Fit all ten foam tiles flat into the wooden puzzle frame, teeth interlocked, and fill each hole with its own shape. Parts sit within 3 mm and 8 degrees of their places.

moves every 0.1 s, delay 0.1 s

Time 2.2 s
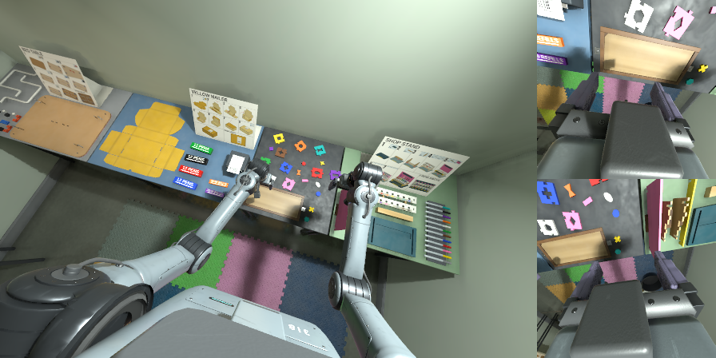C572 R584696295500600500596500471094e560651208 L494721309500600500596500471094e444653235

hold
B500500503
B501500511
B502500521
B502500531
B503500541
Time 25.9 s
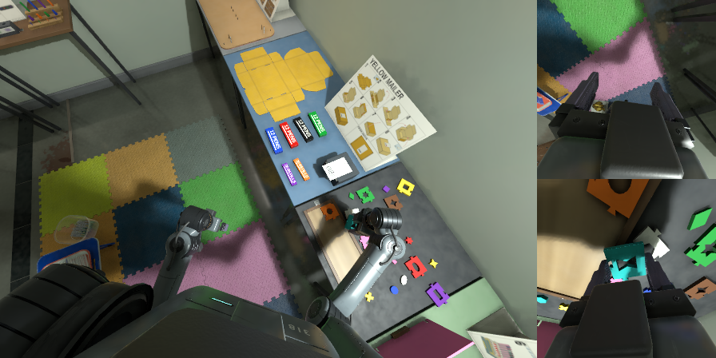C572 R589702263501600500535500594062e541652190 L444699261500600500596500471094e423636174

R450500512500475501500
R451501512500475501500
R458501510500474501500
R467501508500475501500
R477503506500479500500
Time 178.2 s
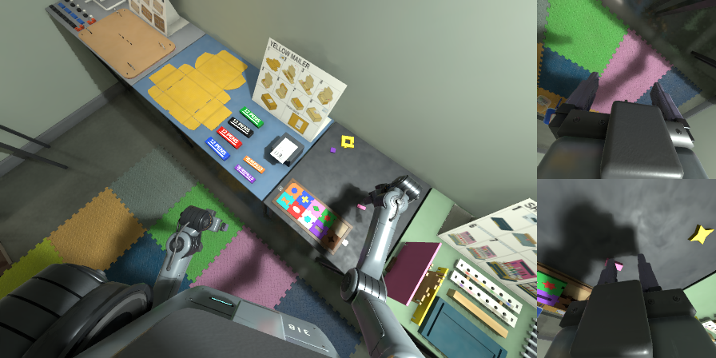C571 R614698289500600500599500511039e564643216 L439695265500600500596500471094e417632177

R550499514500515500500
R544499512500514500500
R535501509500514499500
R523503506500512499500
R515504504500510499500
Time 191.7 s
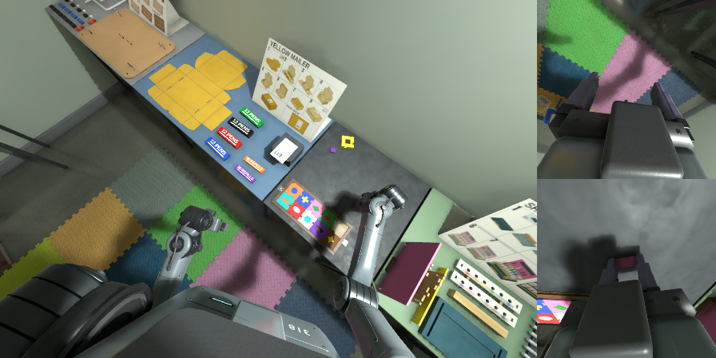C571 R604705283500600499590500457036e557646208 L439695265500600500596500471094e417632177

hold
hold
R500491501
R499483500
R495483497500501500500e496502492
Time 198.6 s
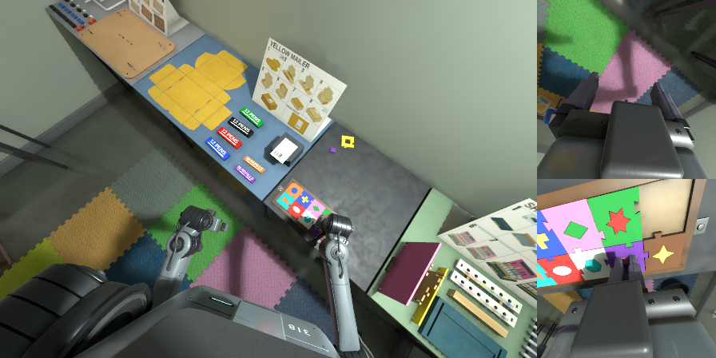C571 R552702259500600500574500433013e549646169 L439695265500600500596500471094e417632177

R500505500
hold
R500501500
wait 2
R500495500500500500540
R500490499500500500540
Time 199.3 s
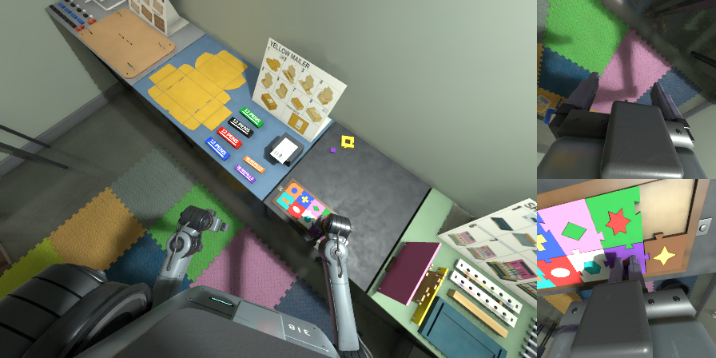C571 R552703259500600500574500433013e548646169 L439695265500600500596500471094e417632177

R505488497500500500540
R511490493500500500540
R519494487500500500540
R525498482500500500540
R531500478500500500530
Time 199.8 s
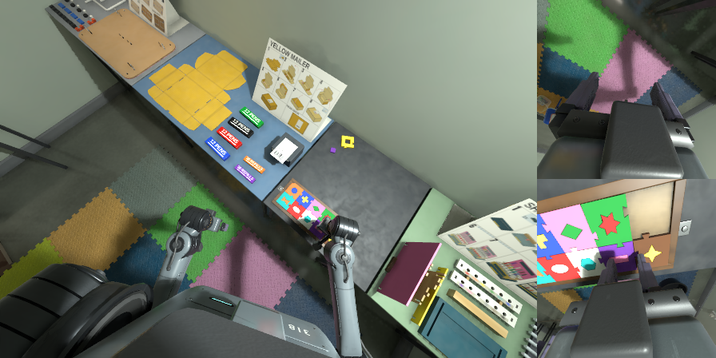C571 R558698255500600500574500433052e547645164 L439695265500600500596500471094e417632177

R535500475500499500500
R537500474
R537501475
R538500475499499499500
R537500475
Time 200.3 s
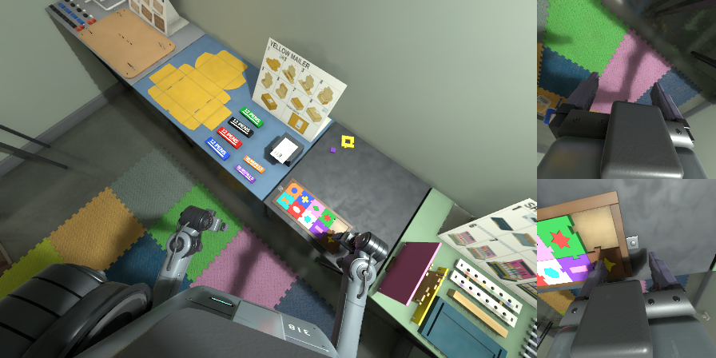C571 R576698242499600501575501434075e535643162 L439695265500600500596500471094e417632177

R533500478
R527500482
R520500488500499500500
R514500492
R507500496
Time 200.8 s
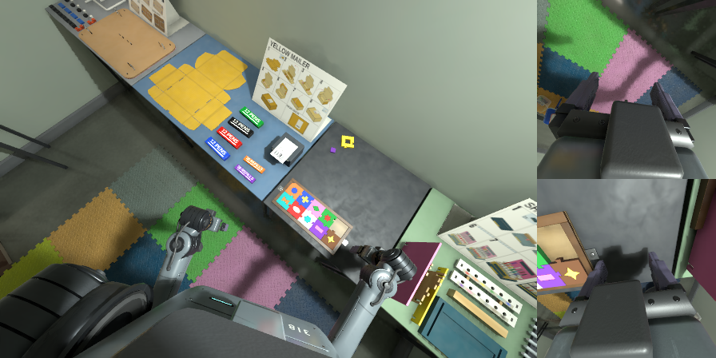C571 R593698230499600500576501435075e528644168 L439695265500600500596500471094e417632177

R502500498500500499500
hold
hold
B500501501
B504505508
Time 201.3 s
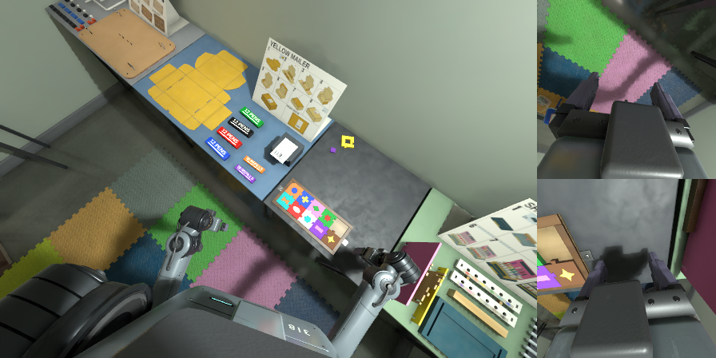C571 R594698229500600500576500435075e528644168 L439695265500600500596500471094e417632177

B510514520
B515526534
B520537547
B524545557
B529550564
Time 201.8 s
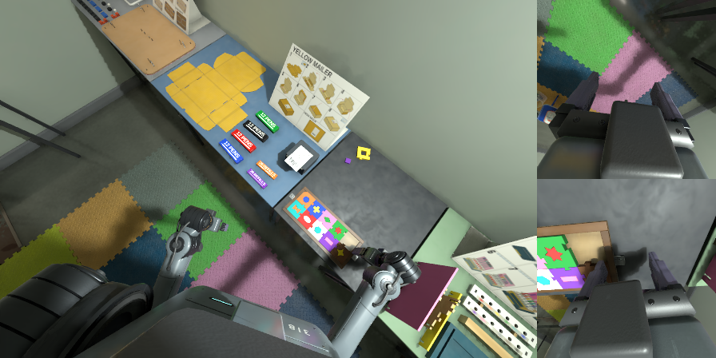C572 R593699238500600500580500440075e529645176 L436697263500600500597500477094e418634175

R500500501 B533551567
B535550568
B534548566
B531544560
B527537551
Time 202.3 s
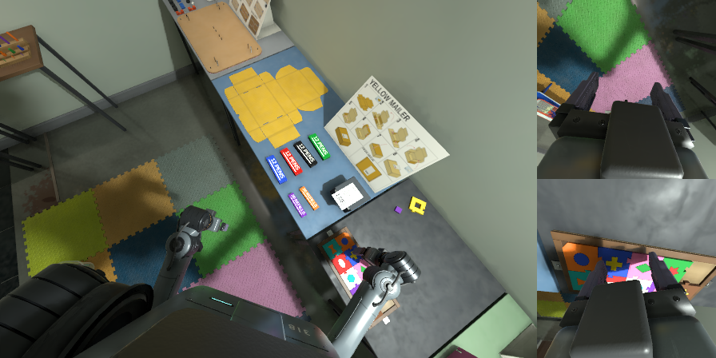C572 R592700240500600500580500440075e528646177 L435697265500600500597500476094e417634177

B521528540
B515519527
B507509513
hold
hold
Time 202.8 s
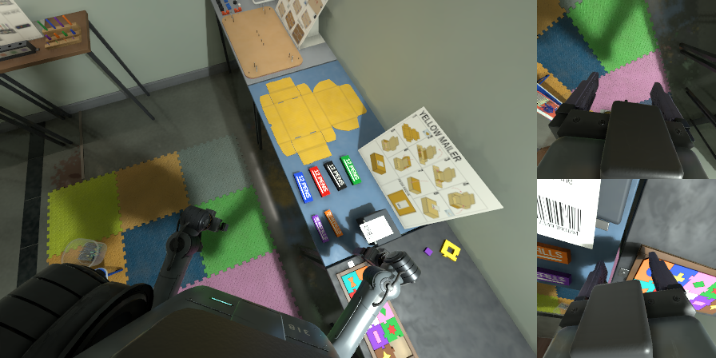C572 R600699229500600500576500436075e535645167 L445696264500600500596500471094e424633175

hold
hold
hold
hold
hold
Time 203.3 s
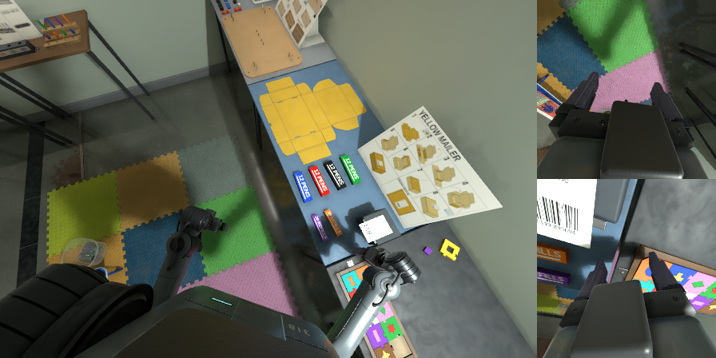C572 R600699229500600500576500435075e534645167 L445696263500600500596500471094e424633175

hold
R507500501
R516500501
R528500503500499500500
R537500504
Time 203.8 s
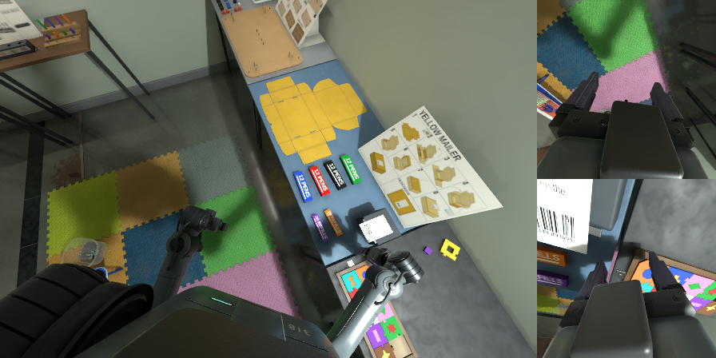C572 R605699229500600500577500436075e538647172 L446696263500600500596500471094e424633175

R546500504500499500500
R552499504
R555499504500499500500
R556499505
R555499505500499499500
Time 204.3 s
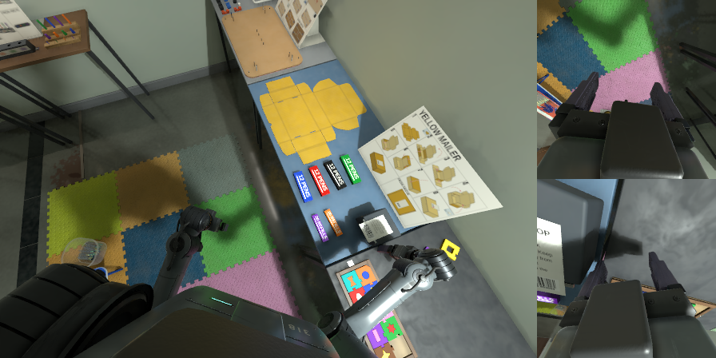C572 R629699231499600500578501437075e552650186 L446696263500600500596500471094e424633175

R554500504
R554500504500499499500
R554499505
R554499505500499500500
R555500504
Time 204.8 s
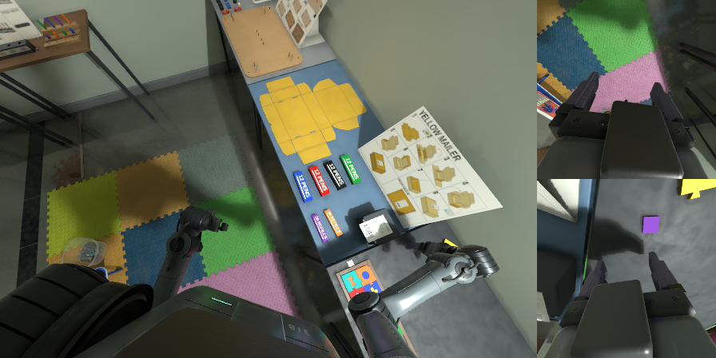C572 R660699234500600500579500439075e576646199 L446696263500600500596500471094e424633175

R555500504
R553499504
R546500504
R537501504
R525503502
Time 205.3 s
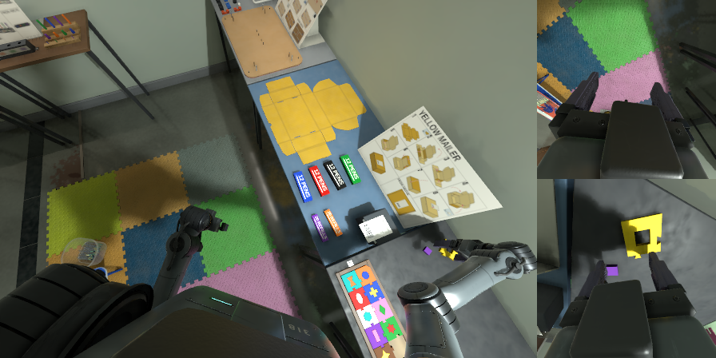C572 R689699236499600500579501439075e604630208 L446696263500600500596500471094e424633175

R516504501
R509505501
R506505500
hold
hold
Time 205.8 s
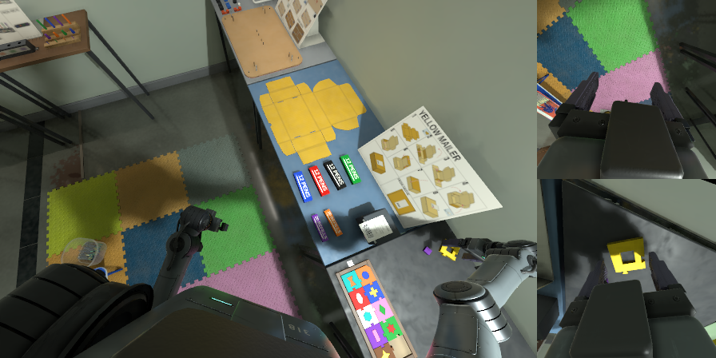C572 R697701237499600500579501439075e616618210 L446696263500600500596500471094e424633175

hold
R500507501
R500512501
R500510500
R500507500
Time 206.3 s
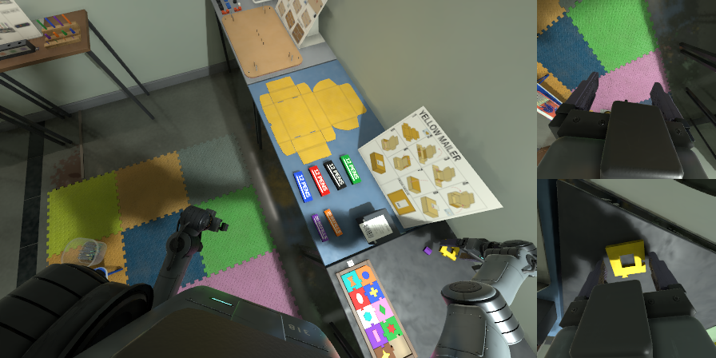C572 R698704237500600500579501439075e618615211 L446696263500600500596500471094e424633175

hold
hold
hold
R499501500499500500480
hold
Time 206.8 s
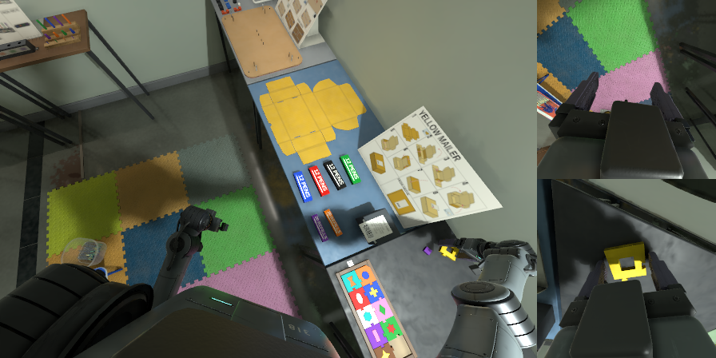C572 R698706237500600500579500439075e620611212 L446696263500600500596500471094e424633175

hold
hold
hold
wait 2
R500500500500499500490
hold
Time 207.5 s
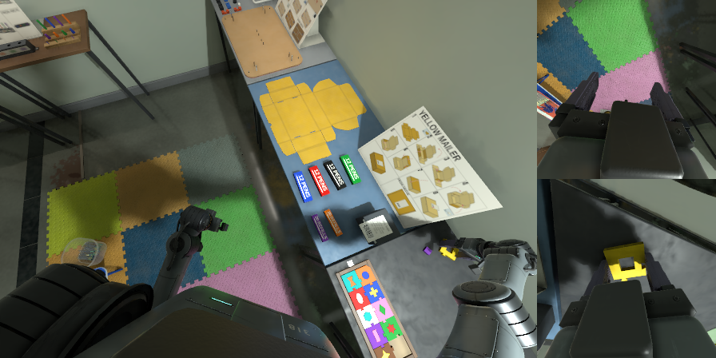C572 R698706237500600500579500439062e620611212 L446696263500600500596500471094e424633175

hold
R501492500
R500484499500501500500
R495484495500504500500
R490488489500507500500
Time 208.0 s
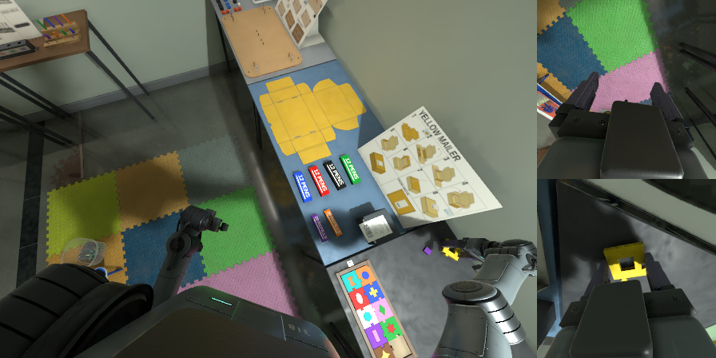C572 R698703237500600500579500439062e617616211 L446696263500600500596500471094e424633175

R483494481500512500500
R476499473500517500500
R470501466500522501500
R467501463500525501500
R467501462500525501500
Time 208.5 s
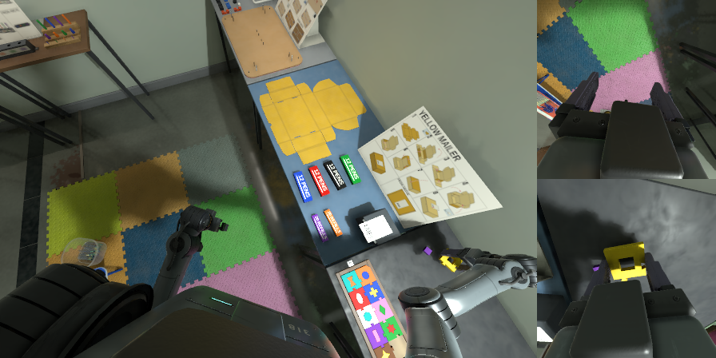C572 R687699225500600500560500420062e600634203 L445696263500600500596500471094e424633175

R467501461499525501500
R466501461499526500500
R466501461500526500500
R466501462500526501500
R467500462500525501500
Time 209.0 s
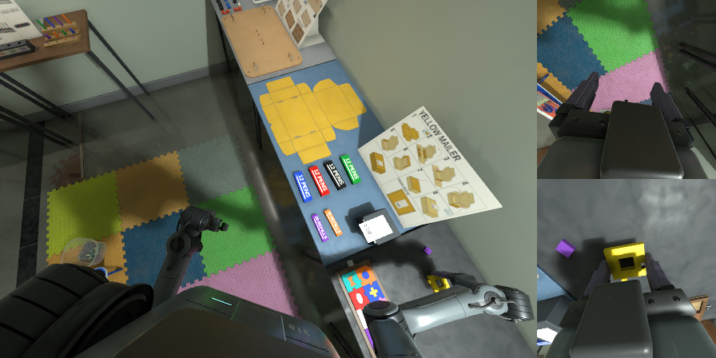C572 R667699202501600500511500401062e577646190 L445696263500600500596500471094e424633175

R467500461500525501500
R466501461499526501500
R466501462499526501500
R467500462500525500500e474502483
R468500463500525500500e475501485
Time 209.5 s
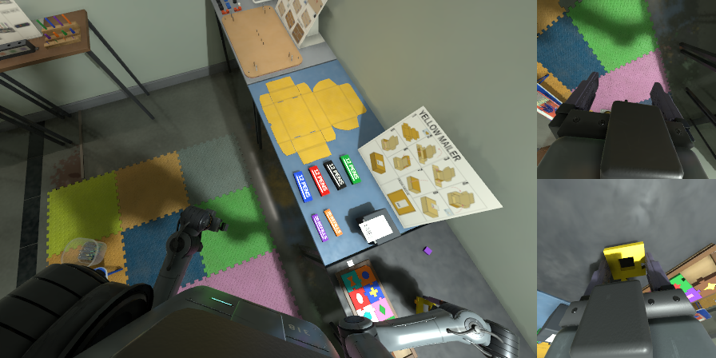C572 R650699183500600500467500406062e563649182 L446696263500600500596500471094e424633175

R468501463500525501500
R467501462500525501500
R468500463499525500500
R473500468499525500500
R479501475500524501500
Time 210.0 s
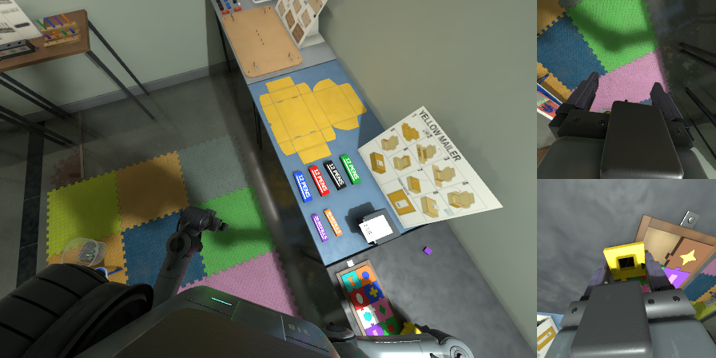C572 R632699162501600500427500432062e548649177 L446696263500600500596500471094e424633175

R485503483500520501500
R490505488500516500500
R494505493500512500500
R497504497499508500500
R499503499499504500500
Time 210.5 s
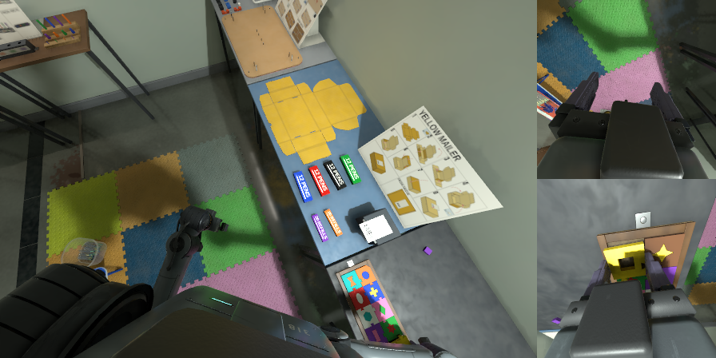C572 R624701153500600500408500462062e544649177 L446696263500600500596500471094e424633175

hold
hold
R500500500
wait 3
R500501500
hold
R500502500
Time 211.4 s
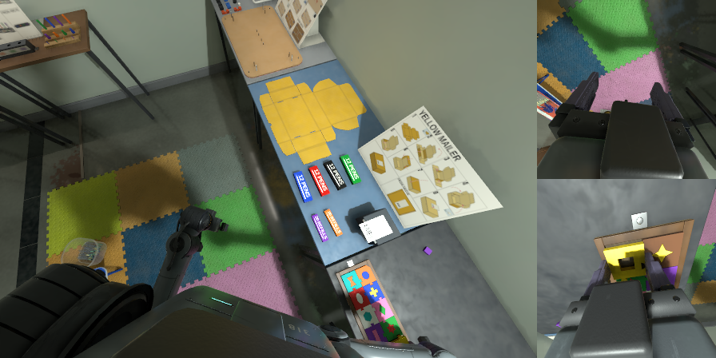C572 R624702152500600500406500465062e544649177 L446696263500600500596500471094e424633175

R500502500
R501502500
R501503500
hold
hold
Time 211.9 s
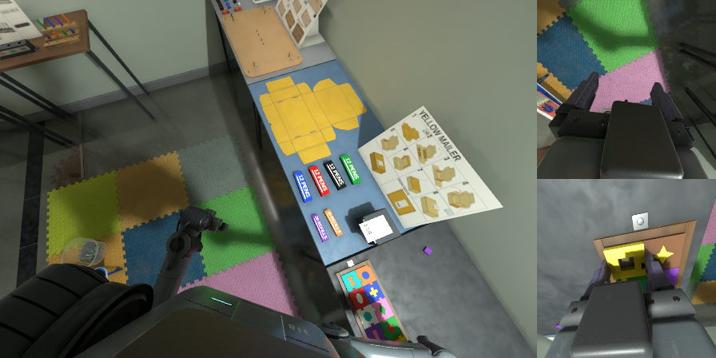C572 R624703152500600500406500465062e545649179 L446696263500600500596500471094e424633175

hold
hold
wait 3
R500502500
hold
R500502500
